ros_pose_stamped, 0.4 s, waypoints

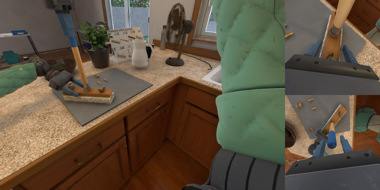R 736 -100 336, 0 0 -100, -97 -24 0, 48. L 765 -71 63, -51 -64 -58, -78 62 0, 70. Base. Camera 138 -49 408, 68 -46 -57, -55 -83 1
right_pose: {position: {x: 0.7361, y: -0.1003, z: 0.3356}, orientation: {x: -0.786, y: 0.618, z: 0.001, w: 0.000}}
right_gripper: {position: 0.0485}
left_pose: {position: {x: 0.7650, y: -0.0714, z: 0.0629}, orientation: {x: 0.387, y: -0.799, z: 0.202, w: 0.414}}
left_gripper: {position: 0.0698}
base: {forward: 0.0000, left: 0.0000, turn_left: 0.000}

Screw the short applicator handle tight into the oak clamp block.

right_pose: {position: {x: 0.7287, y: -0.1063, z: 0.4043}, orientation: {x: -0.828, y: 0.560, z: -0.029, w: -0.019}}
left_pose: {position: {x: 0.7609, y: -0.0358, z: 0.1285}, orientation: {x: 0.389, y: -0.798, z: 0.199, w: 0.416}}
left_gripper: {position: 0.0478}
base: {forward: 0.0000, left: 0.0001, turn_left: 0.000}
